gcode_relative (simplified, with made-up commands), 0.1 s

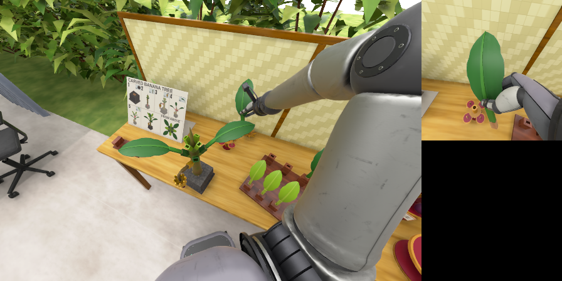R 536 -294 342, 46 44 -78, 51 -84 -18, 5, tips 13 29 105, 18 47 106, 4 46 105, -11 43 103. Base. Camera 123 -23 743, 59 -18 -79, -29 -96 0

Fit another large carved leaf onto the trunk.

G91 G1 X5.3 Y18.3 Z3.5 A2.4 B1.7 C2.9 S0.0
